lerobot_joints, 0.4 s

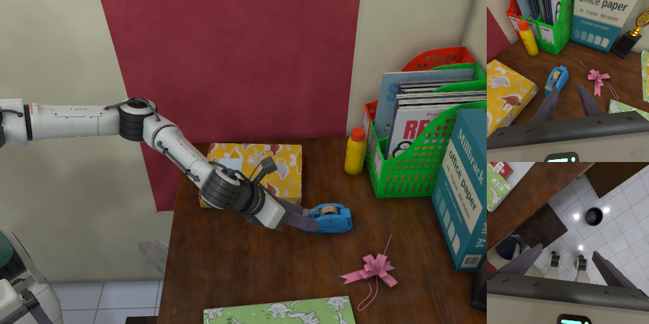R joints 95 2 -84 81 -86 97 -101, 437 54 185, 0 0 -100, 0 -100 0, 128. L joints 54 64 -53 76 29 -79 -89, 548 666 113, 27 67 -69, 96 -24 15, 51. Torso joints 332. Camera 967 124 920, -55 49 -68, 70 71 -6
{"right_j1.pos": 95.4, "right_j2.pos": 2.4, "right_j3.pos": -84.4, "right_j4.pos": 80.7, "right_j5.pos": -85.7, "right_j6.pos": 96.6, "right_j7.pos": -101.3, "right_grip.pos": 100, "left_j1.pos": 53.8, "left_j2.pos": 64.0, "left_j3.pos": -52.8, "left_j4.pos": 76.4, "left_j5.pos": 29.5, "left_j6.pos": -79.5, "left_j7.pos": -88.7, "left_grip.pos": 39, "t1.pos": 331.8}

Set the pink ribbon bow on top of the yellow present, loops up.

{"right_j1.pos": 95.4, "right_j2.pos": 2.4, "right_j3.pos": -84.4, "right_j4.pos": 80.6, "right_j5.pos": -85.6, "right_j6.pos": 96.6, "right_j7.pos": -101.4, "right_grip.pos": 100, "left_j1.pos": 56.6, "left_j2.pos": 53.2, "left_j3.pos": -58.6, "left_j4.pos": 62.6, "left_j5.pos": 14.7, "left_j6.pos": -65.8, "left_j7.pos": -94.7, "left_grip.pos": 39, "t1.pos": 331.7}
